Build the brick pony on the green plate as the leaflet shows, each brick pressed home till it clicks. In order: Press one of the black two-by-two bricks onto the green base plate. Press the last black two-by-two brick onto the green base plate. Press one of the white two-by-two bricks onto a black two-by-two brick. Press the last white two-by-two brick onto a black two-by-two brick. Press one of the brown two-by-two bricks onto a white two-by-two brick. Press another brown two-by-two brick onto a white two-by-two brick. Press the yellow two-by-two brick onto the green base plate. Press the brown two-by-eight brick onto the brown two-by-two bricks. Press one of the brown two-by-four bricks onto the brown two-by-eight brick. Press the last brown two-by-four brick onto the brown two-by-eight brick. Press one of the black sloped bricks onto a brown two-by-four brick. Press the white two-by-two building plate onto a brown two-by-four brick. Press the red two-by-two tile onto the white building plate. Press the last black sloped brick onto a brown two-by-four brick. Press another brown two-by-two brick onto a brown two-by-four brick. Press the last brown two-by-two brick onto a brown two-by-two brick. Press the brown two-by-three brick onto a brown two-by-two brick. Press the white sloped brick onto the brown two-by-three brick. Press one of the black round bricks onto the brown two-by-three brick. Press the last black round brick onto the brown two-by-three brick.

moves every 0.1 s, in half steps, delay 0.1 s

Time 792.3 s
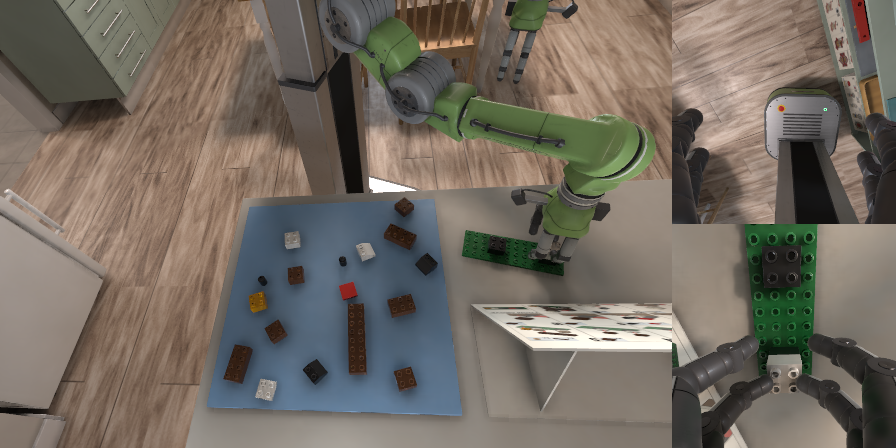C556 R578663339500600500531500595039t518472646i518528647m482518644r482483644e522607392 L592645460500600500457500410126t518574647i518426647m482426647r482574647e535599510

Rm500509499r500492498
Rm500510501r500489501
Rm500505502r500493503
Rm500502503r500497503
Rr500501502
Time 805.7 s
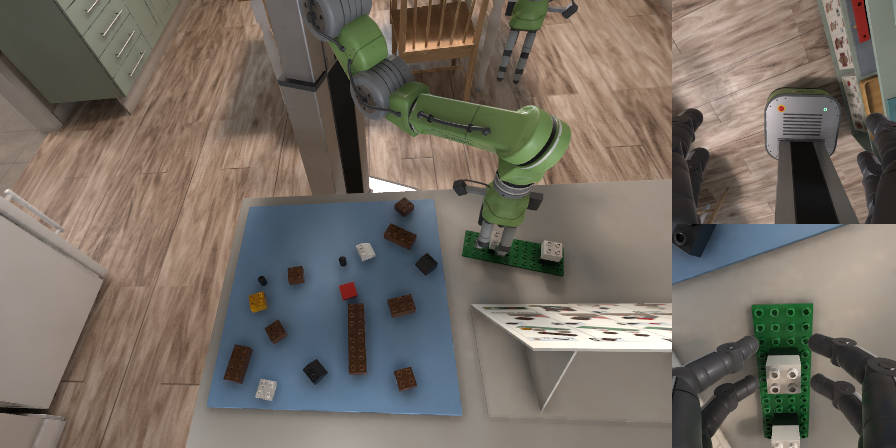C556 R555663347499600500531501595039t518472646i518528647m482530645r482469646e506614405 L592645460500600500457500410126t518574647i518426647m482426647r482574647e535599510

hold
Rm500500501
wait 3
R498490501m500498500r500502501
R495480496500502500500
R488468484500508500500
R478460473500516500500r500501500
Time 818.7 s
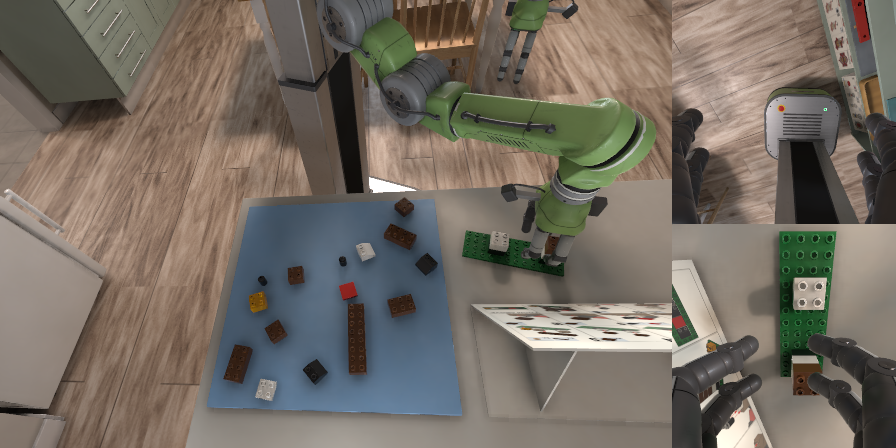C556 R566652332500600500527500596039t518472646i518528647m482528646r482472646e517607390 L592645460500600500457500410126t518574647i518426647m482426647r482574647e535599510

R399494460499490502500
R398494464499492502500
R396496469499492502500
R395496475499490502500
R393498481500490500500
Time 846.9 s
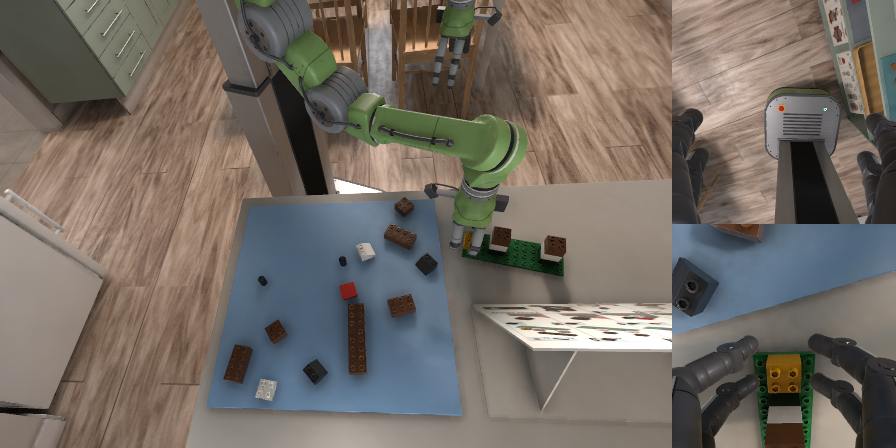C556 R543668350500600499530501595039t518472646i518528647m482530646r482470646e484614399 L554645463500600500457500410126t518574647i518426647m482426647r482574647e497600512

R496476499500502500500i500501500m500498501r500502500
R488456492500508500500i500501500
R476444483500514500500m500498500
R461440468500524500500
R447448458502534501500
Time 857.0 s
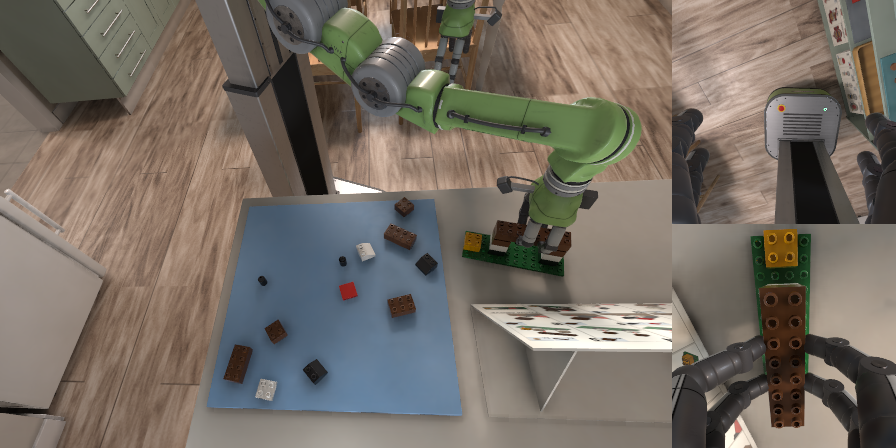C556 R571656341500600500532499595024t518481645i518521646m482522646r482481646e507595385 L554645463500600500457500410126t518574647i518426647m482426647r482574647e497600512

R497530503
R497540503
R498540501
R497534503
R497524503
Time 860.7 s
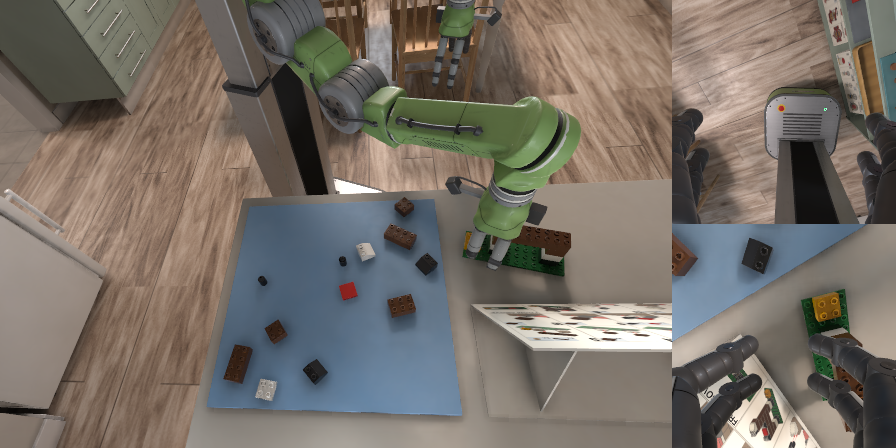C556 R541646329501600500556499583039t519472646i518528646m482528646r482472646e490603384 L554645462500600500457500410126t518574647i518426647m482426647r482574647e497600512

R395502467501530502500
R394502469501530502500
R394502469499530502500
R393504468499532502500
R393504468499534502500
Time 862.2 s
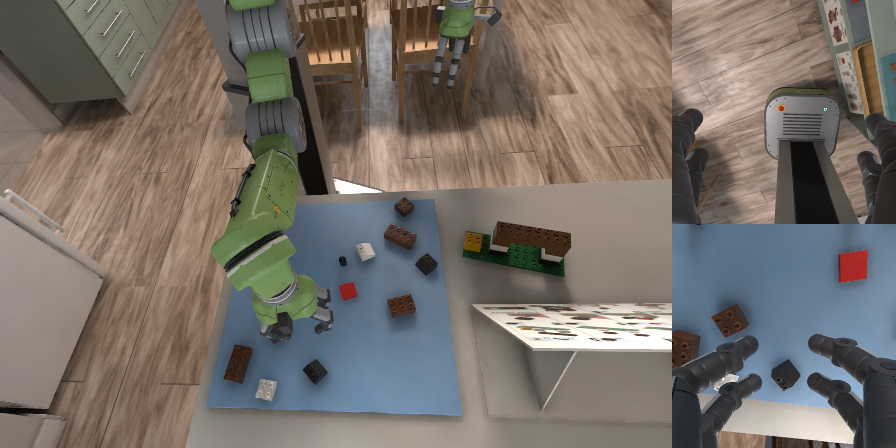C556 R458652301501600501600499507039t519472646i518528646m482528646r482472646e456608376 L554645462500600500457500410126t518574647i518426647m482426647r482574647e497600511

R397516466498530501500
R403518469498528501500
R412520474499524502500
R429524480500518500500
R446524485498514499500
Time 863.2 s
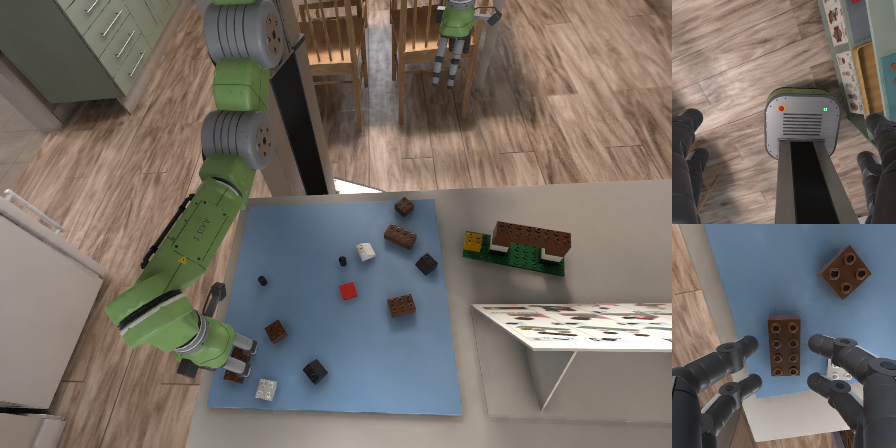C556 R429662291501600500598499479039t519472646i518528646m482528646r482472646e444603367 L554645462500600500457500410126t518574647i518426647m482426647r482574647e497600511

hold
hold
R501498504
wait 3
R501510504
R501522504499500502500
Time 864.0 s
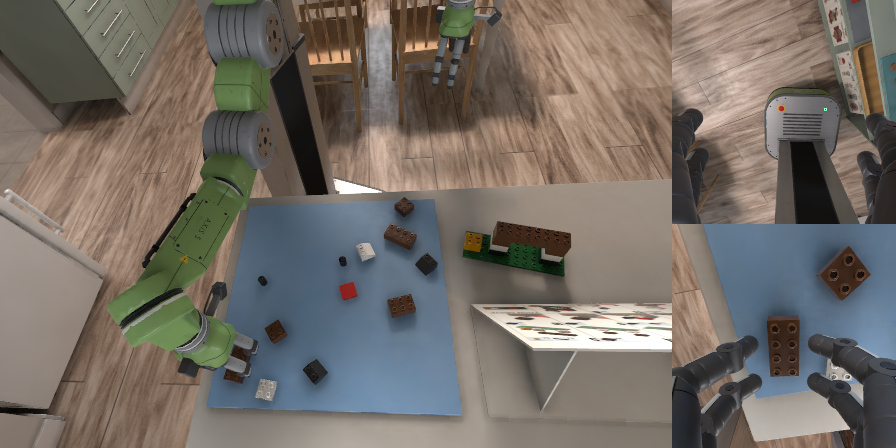C556 R429662291501600500598499479039t519472646i518528646m482528646r482472646e444604367 L554645462500600500457500410126t518574647i518426647m482426647r482574647e497600511

R501530504
R499528504
R499524504
R499516502
R499506502
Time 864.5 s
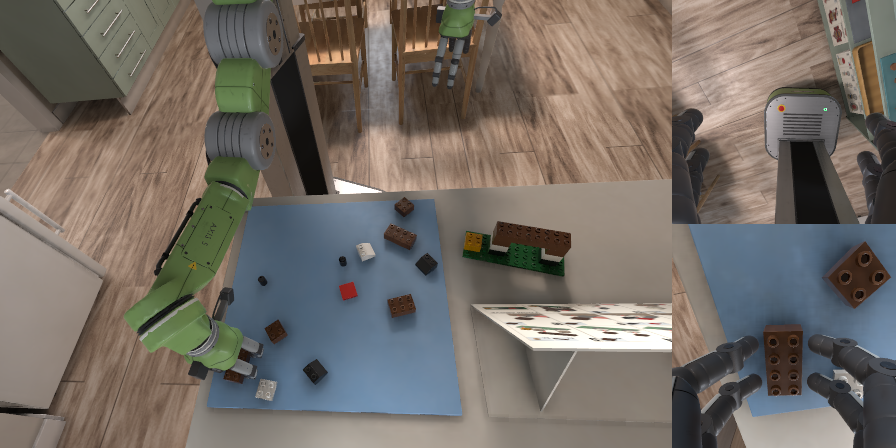C556 R429670292500600500598500480039t519472646i518528646m482528646r482472646e444604368 L554645462500600500457500410126t518574647i518426647m482426647r482574647e497600511

hold
hold
Rt500505500i500495500m500495500r500505500
Rt500510500i500490500m500490500r500510500
Rt500507498i500489497m500489497r500511497
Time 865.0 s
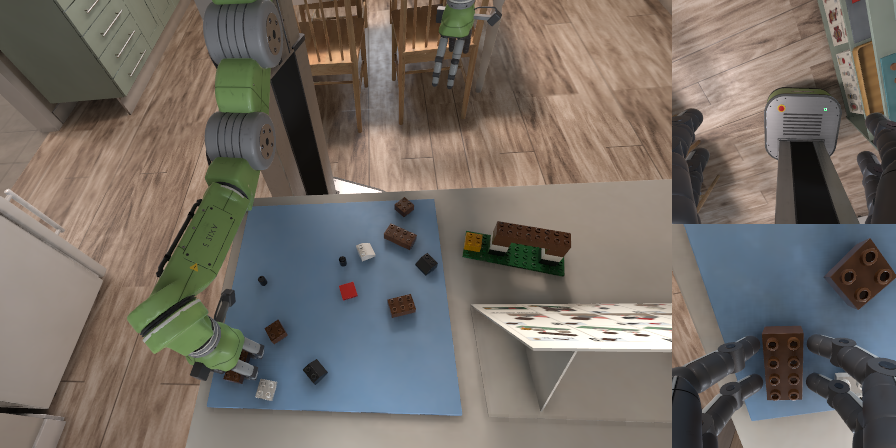C556 R429670292500600500598500479030t519477646i518523646m482524646r482477647e444605368 L554645462500600500457500410126t518574647i518426647m482426647r482574647e497600511

Rt500499500i500501500m500500501r500501500
Rt500511496i500485495m500485495r500516495
Rt500524490i500469486m500469486r500532485
Rt500532484i500457475m500457474r500543474
Rm500458475r500542475
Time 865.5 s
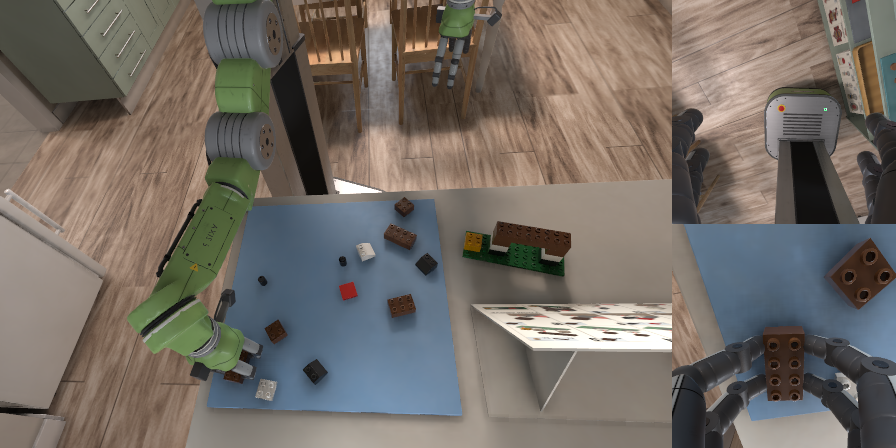C556 R429670292500600500598500479025t519480645i518521645m482521646r482480645e444605368 L554645462500600500457500410126t518574647i518426647m482426647r482574647e497600511

Rr500541476
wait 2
R499488502
R503476503
R511458507500498500500
R522442510500494500500
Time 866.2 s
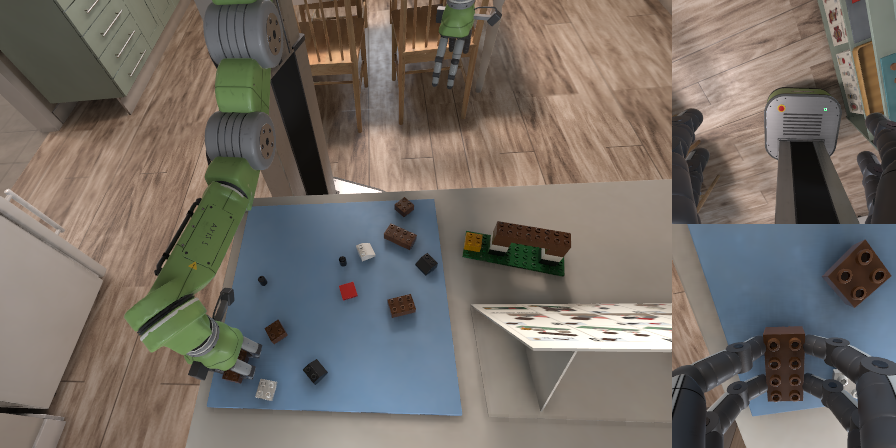C556 R430667292500600500598500480025t519480645i518521645m482521645r482480645e445605368 L554645462500600500457500410126t518574647i518426647m482426647r482574647e497600511

R545432517500488500500
R566430522502482501500
R582438527502478499500
R591448529502476499500
R597458531502472499500
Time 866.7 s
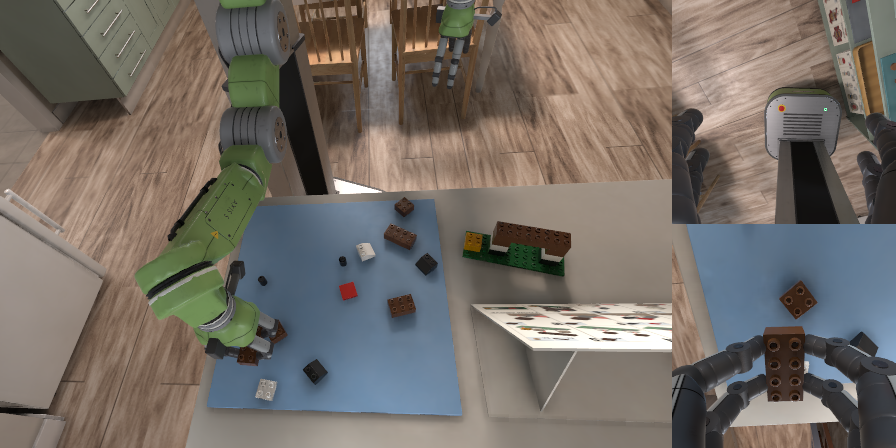C556 R445651297500600499600500494025t519480645i518521645m482521645r482480645e452606373 L554645462500600500457500410126t518574647i518426647m482426647r482574647e497600511

R599466533502470499500
R598472535501470498500
R600478536500468500500
R603482534502468501500
R604486535502468499500
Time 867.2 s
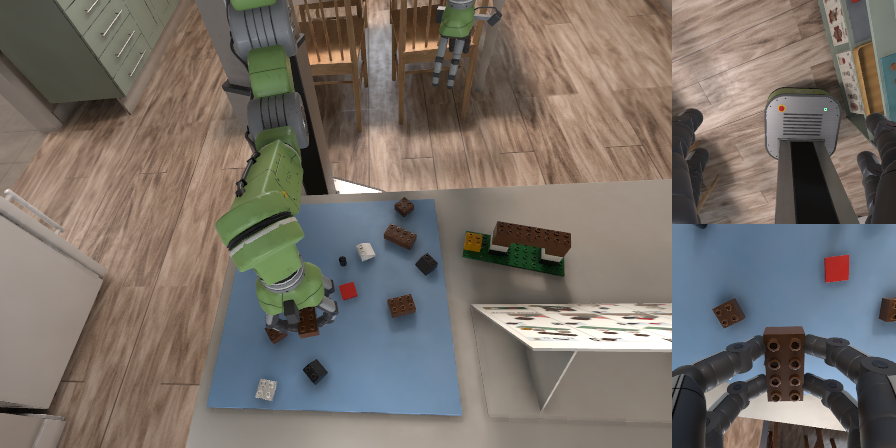C556 R472643305499600499598501522025t519480645i518521645m482521645r482480645e463605378 L554645462500600500457500410126t518574647i518426647m482426647r482574647e497600511

R604492535502466499500
R603494534501466498500
R603494533501466498500
R603496533501466498500
R603498533500468500500
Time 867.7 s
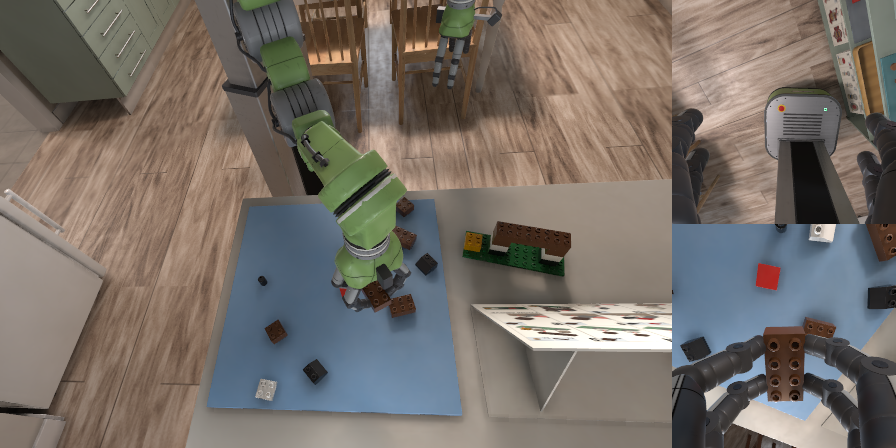C556 R500641314500600500586500551025t519480645i518521645m482521645r482480645e473604381 L554645462500600500457500410126t518574647i518426647m482426647r482574647e497600511

R604498531500468500500
R604498531501468498500
R603500533501470498500
R603500533499472498500
R601498532499472498500
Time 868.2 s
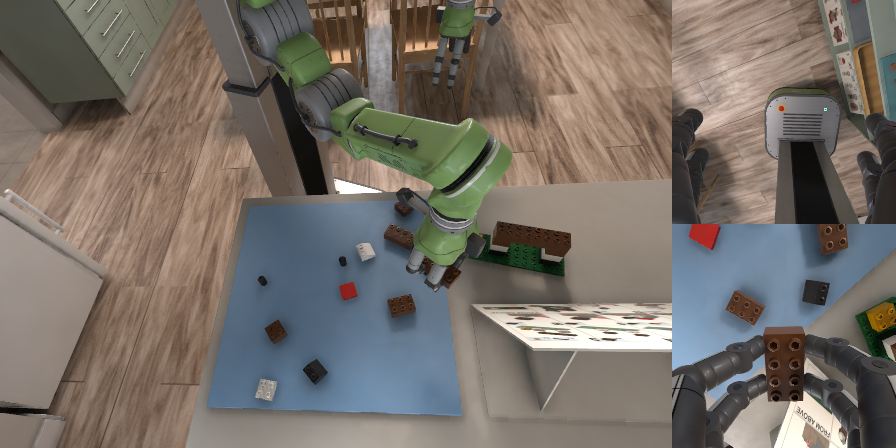C556 R528642322499600500568501573025t519480645i518521645m482521645r482480645e487601381 L554645462500600500457500410126t518574647i518426647m482426647r482574647e497600512

R601498532501472498500
R603500534501472498500
R602502536499474498500
R600502536499476498500
R594502536499476498500
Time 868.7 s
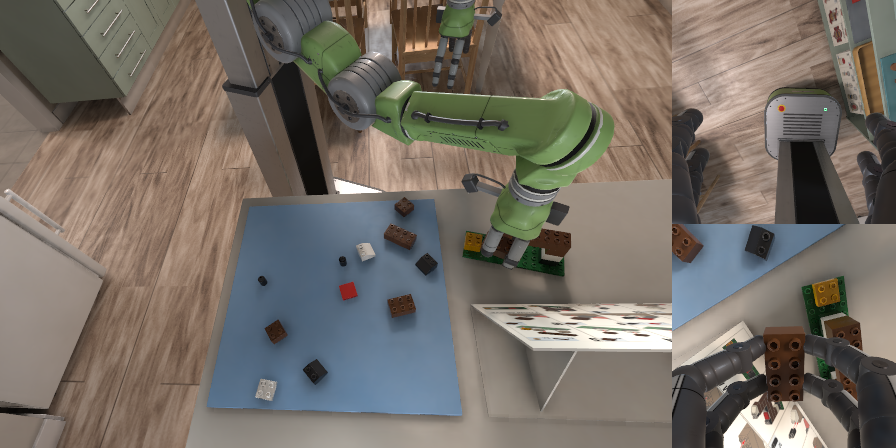C556 R556643331499600500547500588025t519480645i518521645m482521645r482480645e502594381 L554645462500600500457500410126t518574647i518426647m482426647r482574647e497600512

R587502537499478498500
R573504530499484498500
R556504524499488498500
R535506516499492498500
R520504510499494498500
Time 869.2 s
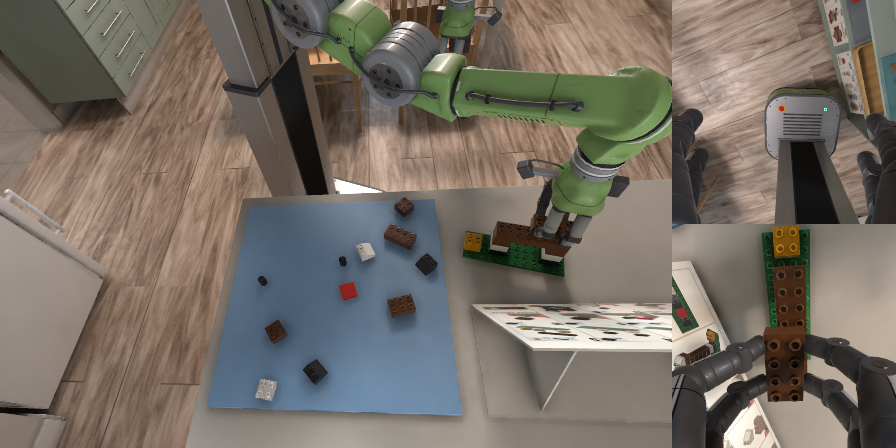C556 R576644338499600500532500595025t519480645i518521645m482521645r482480645e514586382 L554645463500600500457500410126t518574647i518426647m482426647r482574647e497600512

R507502506
R499500502501500498500
hold
hold
hold
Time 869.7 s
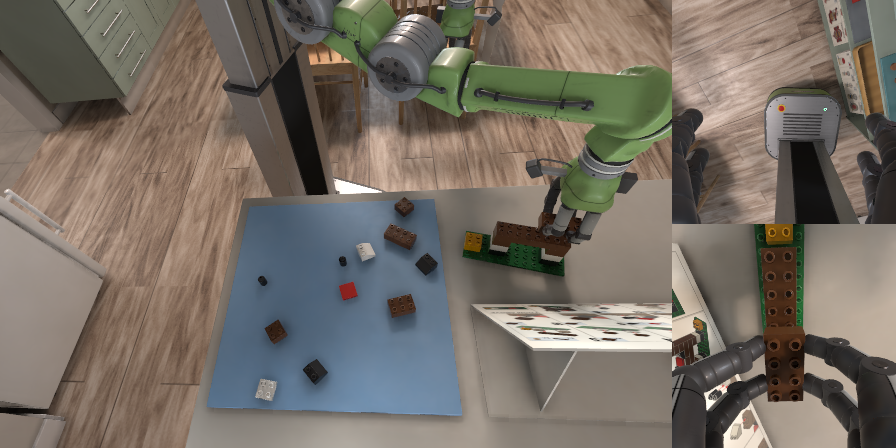C556 R578645339500600500531500595025t519480645i518521645m482521645r482480645e514585382 L554645463500600500457500410126t518574647i518426647m482426647r482574647e497600512

hold
R496498501
hold
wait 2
R498508501500498500500
R498518501
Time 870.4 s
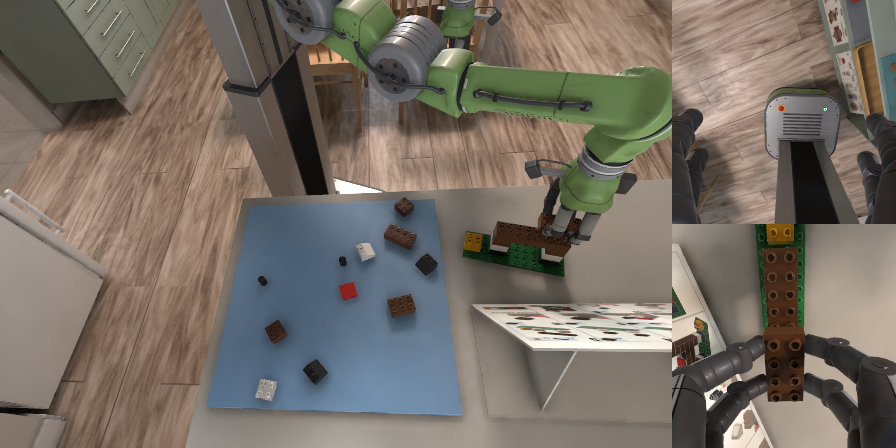C556 R578645339500600500531500595025t519480645i518521645m482521645r482480645e514586382 L554645463500600500457500410126t518574647i518426647m482426647r482574647e497600512

R498518499500498500500e502490499
R498512499e503490497
R498508501e501494498
R497506503
R497500503
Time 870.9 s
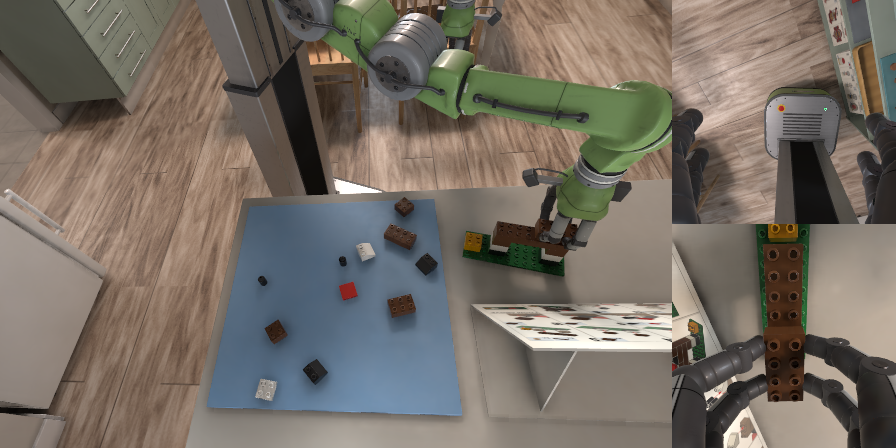C556 R578650339500600500529500596025t519480645i518521645m482521645r482480645e514585382 L554645462500600500457500410126t518574647i518426647m482426647r482574647e497599512

R497500503
hold
hold
R498498501t500529485m500458475r500540477
R498500501
R498502501
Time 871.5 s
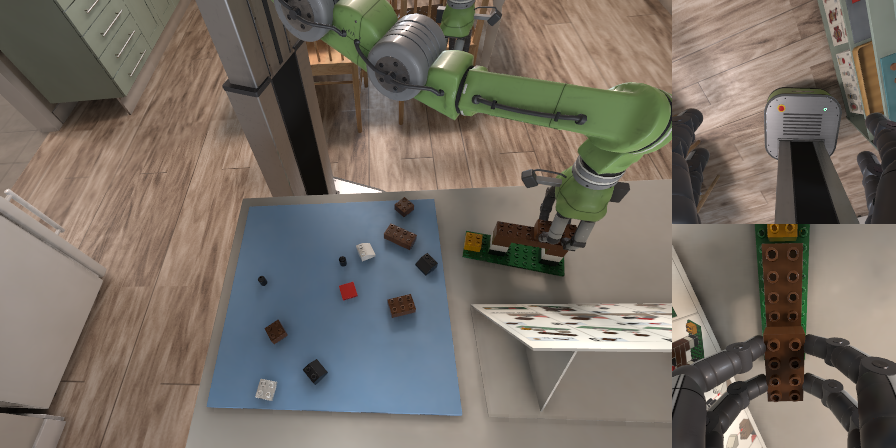C556 R578650339500600500529500596025t519480645i518521645m482521645r482480645e514585382 L554645463500600500457500410126t518574647i518426647m482426647r482574647e497599512

R498506501
R498512501
R498518501
R497530503
R497540503
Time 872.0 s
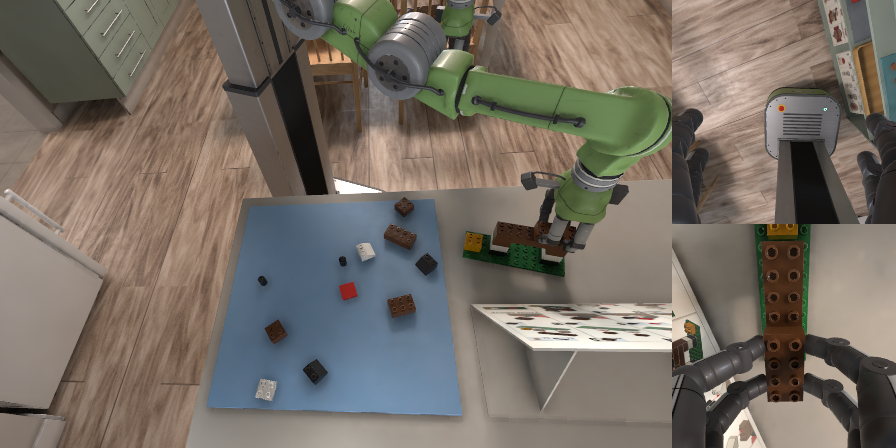C556 R578651338501600500529500596024t519480645i518521645m482521645r482480645e515584381 L554645463500600500457500410126t518574647i518426647m482426647r482574647e497599512

R497538503
R495534503i500458477m500459477r500541476
R495524503
R495514503
R495512503
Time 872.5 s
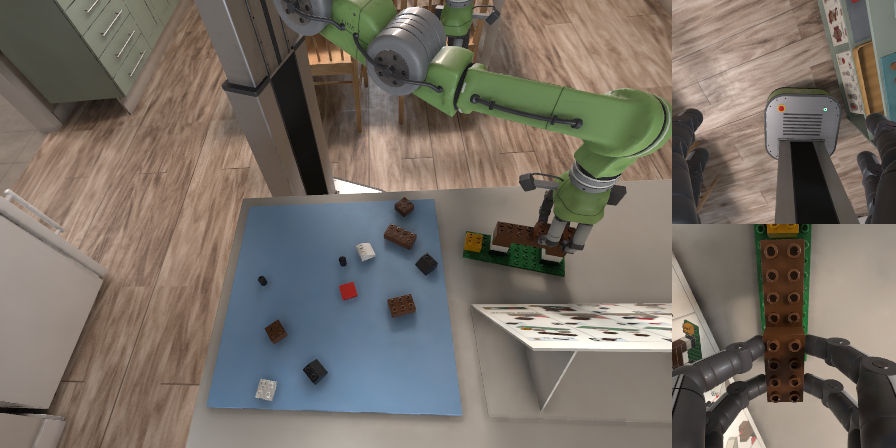C556 R578652338501600500530500596024t519480645i518521645m482521645r482480645e515584381 L554645463500600500457500410126t518574647i518426647m482426647r482574647e497600511

hold
hold
Rt500523490i500467484m500467484r500533484
Rt500508497i500488496m500488496r500512496
Rt500499500i500500501m500500501r500500501
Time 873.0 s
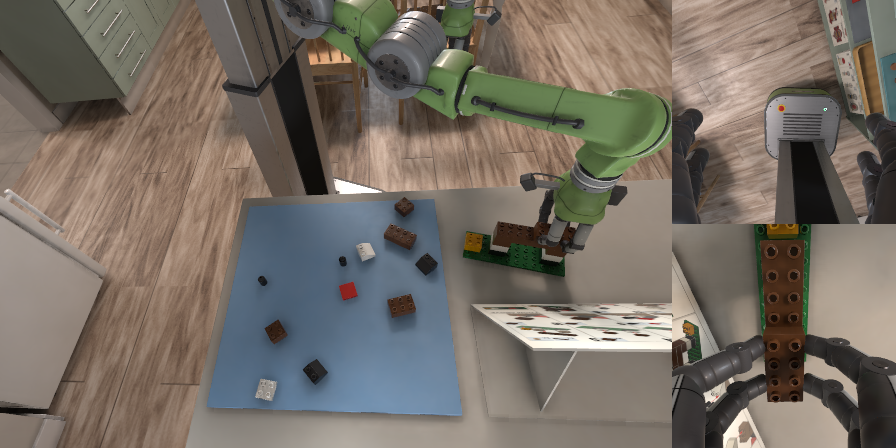C556 R578652338500600500529500596025t519480645i518521645m482521645r482480645e515584382 L554645463500600500457500410126t518574647i518426647m482426647r482574647e497599512

Rt500499500i500501500m500501500r500499500
Rt500499500i500501500m500501500r500499500
Rt500499500i500501500m500501500r500499500
Rt500498500i500502500m500502500r500498500
R497496503t500498500
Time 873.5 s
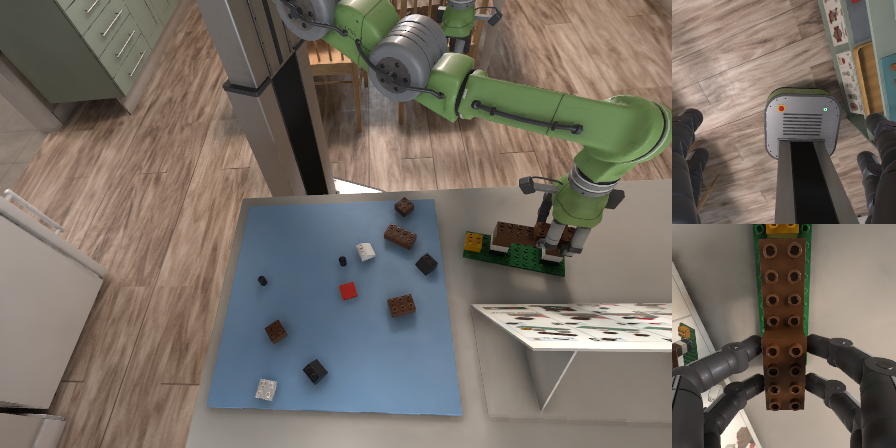C556 R578654339500600500529500596031t519477645i518524646m482524646r482477646e514585382 L554645462500600500457500410126t518574647i518426647m482426647r482574647e497599512

Rt500499500
Rt500498500i500502500m500502500r500498500
Rt500497501i500502501m500502501r500497501
Ri500502501m500502501
hold
Rm500501500r500499500
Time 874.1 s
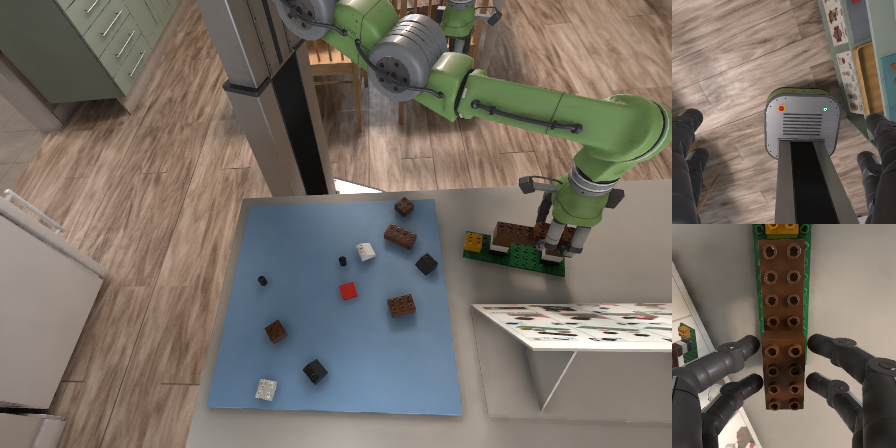C556 R578654339500600500529500596039t519473646i518527647m482527647r482473647e514585382 L554645462500600500457500410126t518574647i518426647m482426647r482574647e497599512

Rt500499500
R498496501
R498490501
R498478501
R498462501
R495450503
R480452505500502500500
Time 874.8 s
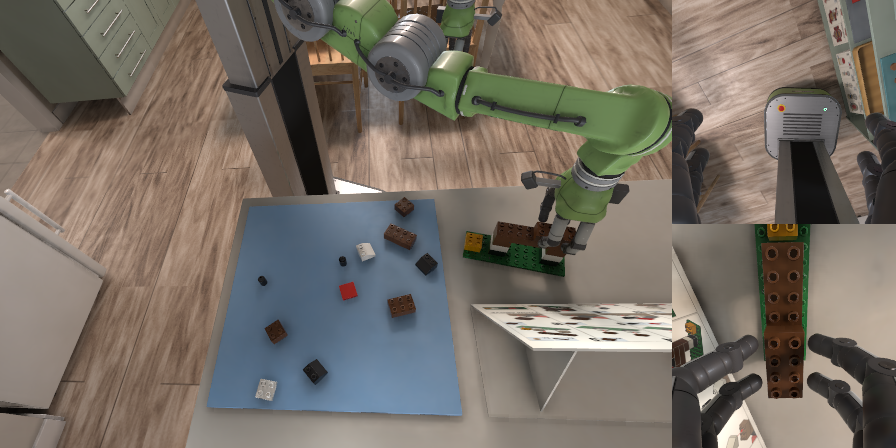C556 R578648338500600500529500596039t519472646i518527647m482528646r482472647e514585382 L554645462500600500457500410126t518574647i518426647m482426647r482574647e497599512

R461460506500504500500
R434478507502506501500
R413492507501508502500
R399502512501512502500
R396504517499512502500
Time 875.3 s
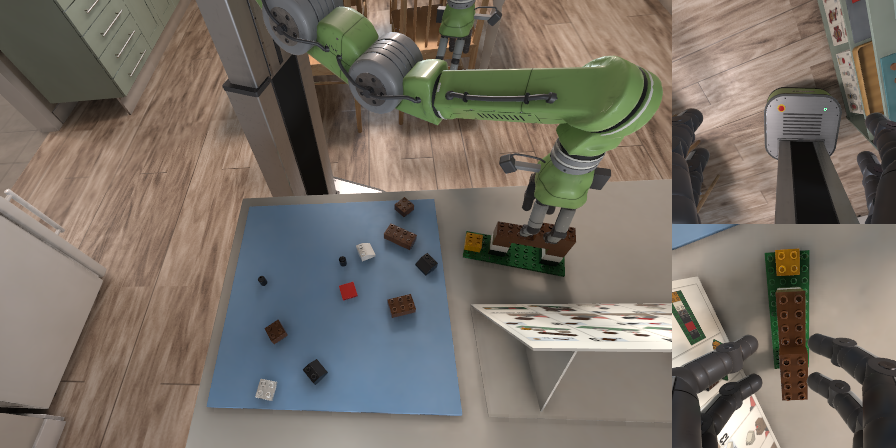C556 R563641340501600500534500594039t519472646i518528647m482528646r482472647e501597386 L554645463500600500457500410126t518574647i518426647m482426647r482574647e497599512

R395508521501512502500
R396512523501512502500
R397518526501512502500
R399522528501512502500
R402528531501512502500
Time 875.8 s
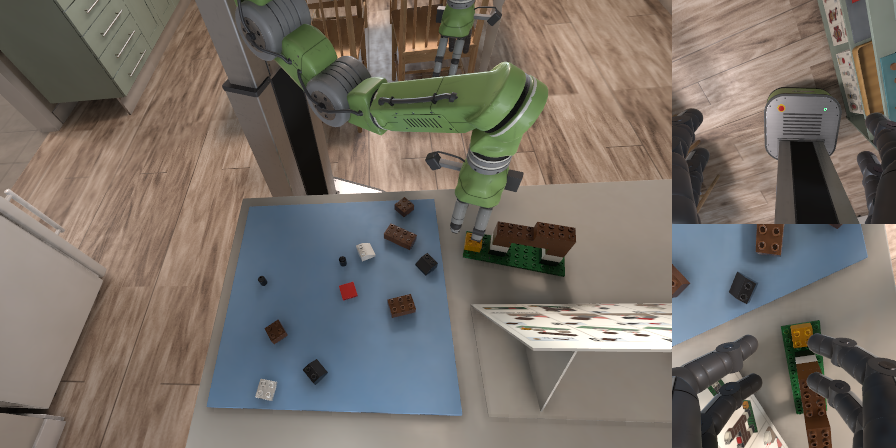C556 R536644345501600499545500589039t519472646i518528647m482528646r482472647e480608397 L554645463500600500457500410126t518574647i518426647m482426647r482574647e497599512

R404534534501512502500
R414542534501512502500
R427548532501510502500
R447552525501508502500
R468548518
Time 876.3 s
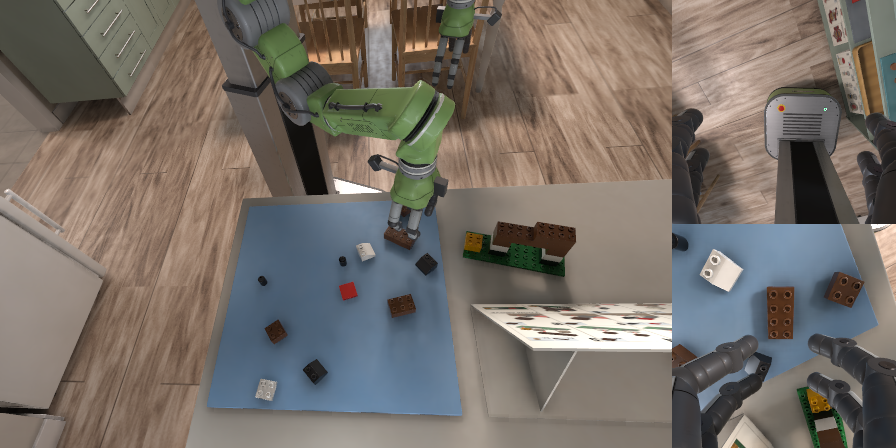C556 R514654353501600500554500584039t519472646i518528647m482528646r482472647e465616410 L554645463500600500457500410126t518574647i518426647m482426647r482574647e497599511

R483536508
R493524504
hold
hold
hold
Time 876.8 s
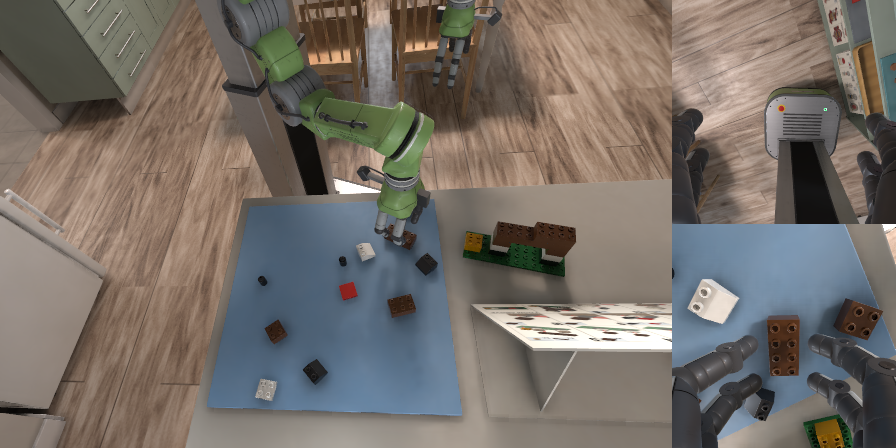C556 R511662355500600500555500584039t519472646i518528647m482528646r482472647e463618412 L554645462500600500457500410126t518574647i518426647m482426647r482574647e497599511

hold
R498512501500502500500
R498524501
R498530501
R498530501498502499500
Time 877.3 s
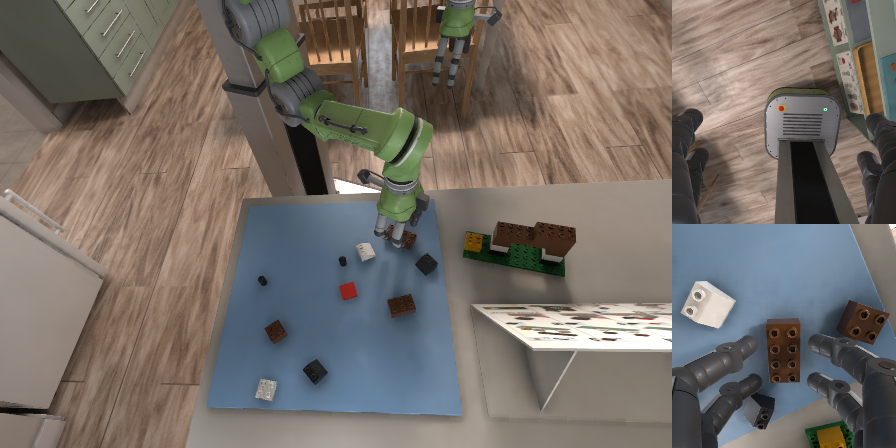C556 R511666355500600501555500583039t519472646i518528647m482528646r482472647e463620413 L554645463500600500457500410126t518574647i518426647m482426647r482574647e497599511

R498526501
R497516503
R499508504
R499502502
hold
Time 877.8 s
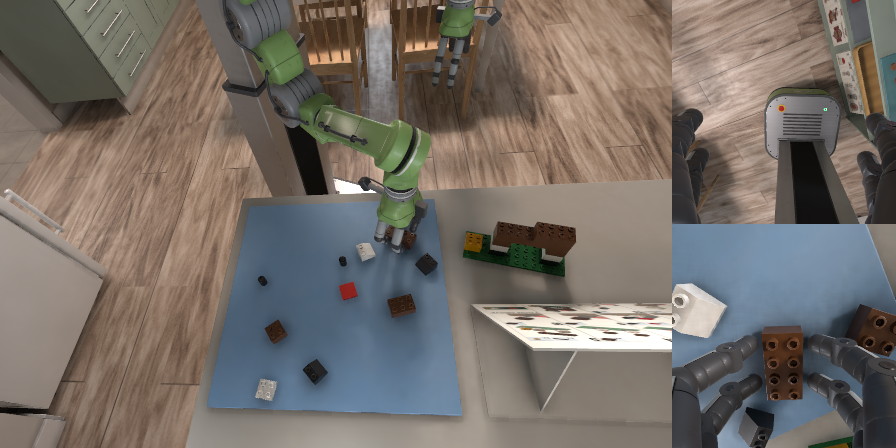C556 R511670355500600500556500583039t519472646i518528647m482528646r482472647e462621413 L554645463500600500457500410126t518574647i518426647m482426647r482574647e497599512

hold
Rt500502500i500497500m500497500r500503500
Rt500508500i500495500m500495500r500505500
Rt500510500i500495500r500505500
Rt500504500i500495500m500495500r500505500
Rt500499500i500499500m500495500r500505500
Rt500506498i500491497m500492497r500508497
